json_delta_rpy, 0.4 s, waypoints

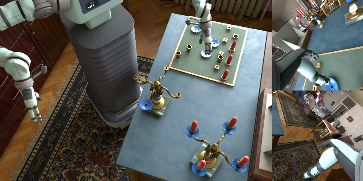R 359 -470 337, 1 0 -100, 90 -43 1, 81, tips 12 -8 104, 17 86 105, 4 87 105. L 416 391 126, 0 1 -100, -96 27 0, 68, tips 13 1 104, 20 -80 105, 5 -80 106. Base. Camera 986 -366 1258, -44 24 -87, 57 82 -6

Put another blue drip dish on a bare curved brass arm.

{"right": {"position": {"x": 0.1, "y": 0.1, "z": 0.0}, "thumb": {"thumb_x": 0.0, "thumb_y": -0.5, "thumb_z": 0.0}, "index": {"index_x": 0.0, "index_y": 0.7, "index_z": -0.4}, "middle": {"middle_x": 0.0, "middle_y": -0.2, "middle_z": 0.0}}, "left": {"position": {"x": -13.8, "y": 51.6, "z": -59.9}, "rotation": {"roll": -0.2, "pitch": -0.5, "yaw": -0.1}, "thumb": {"thumb_x": 0.1, "thumb_y": -0.1, "thumb_z": 0.0}, "index": {"index_x": 0.0, "index_y": -0.2, "index_z": 0.0}, "middle": {"middle_x": 0.0, "middle_y": -0.2, "middle_z": 0.0}}, "base": {"forward": 0.0, "left": -0.1, "turn_left": 0.0}}
